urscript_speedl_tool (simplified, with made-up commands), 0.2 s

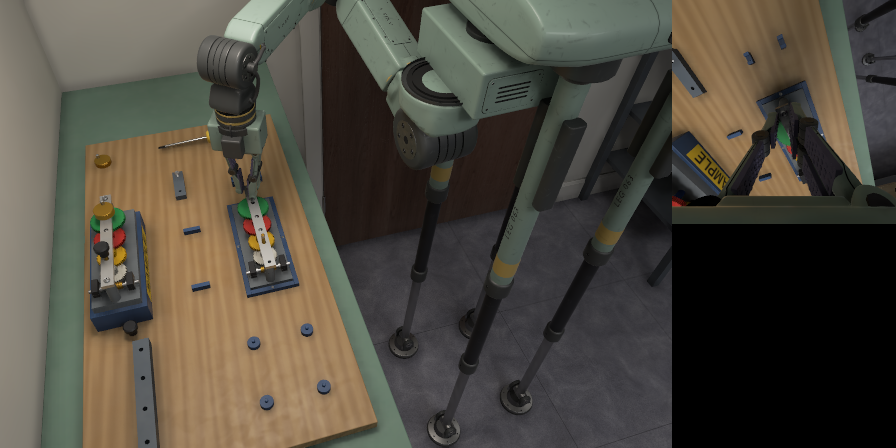R -156 696 721, 0 100 -1, 99 0 -13, 14. Base. Camera 791, 0 74 67, 100 -1 0

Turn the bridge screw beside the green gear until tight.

speedl(in_tool([0.001, 0.006, -0.002, -0.01, 0.00, -0.87]), a=5)
rq_move(226)
set_base([0.000, 0.000, 0.00])
